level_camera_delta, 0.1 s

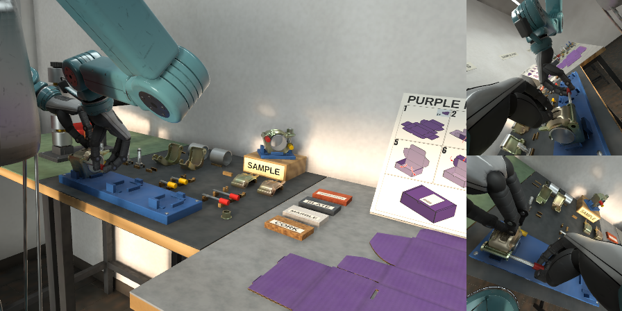R -284 265 859, -28 95 -12, 71 29 64, 6, tips 14 35 124, 22 59 125, 4 53 123. L -346 233 941, 43 90 -11, -87 44 23, 0, tips 16 -42 123, 24 -56 126, 6 -56 126. Base. Camera 335, 1 25 97, 100 -6 0

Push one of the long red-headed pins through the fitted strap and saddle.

R499500501500500500494t500503500i500497499m500499500 L500504500500500500512t497513504i500500499m500499499 B500500500
